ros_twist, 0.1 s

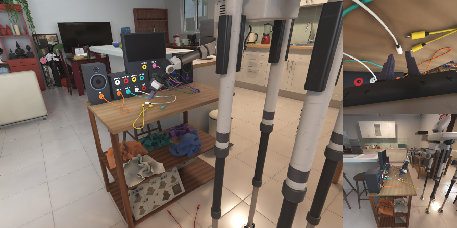R 696 146 849, 43 33 -84, -62 79 0, 26. Base. Camera -313 671 1209, 77 -51 -39, -57 -82 -5

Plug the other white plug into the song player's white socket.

twist: {linear: {x: 0.009, y: 0.007, z: -0.015}, angular: {x: -0.04, y: 0.04, z: 0.01}}
gripper: {position: 0.026}
cmd_vel: {linear: {x: 0.000, y: 0.000}, angular: {z: 0.00}}
